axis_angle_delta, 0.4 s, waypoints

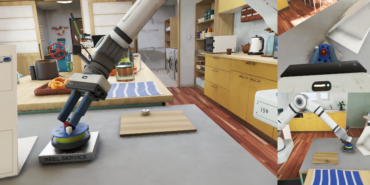R 766 0 86, 53 51 -68, 70 -72 0, 33. Base. Camera 685 478 255, -19 -95 -24, -98 20 -5

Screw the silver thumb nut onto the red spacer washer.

position: -1.2 -1.0 1.9; rotation: 0.07 0.08 -0.99 6.2; gripper: 5.0
base: 0.0 0.0 0.0
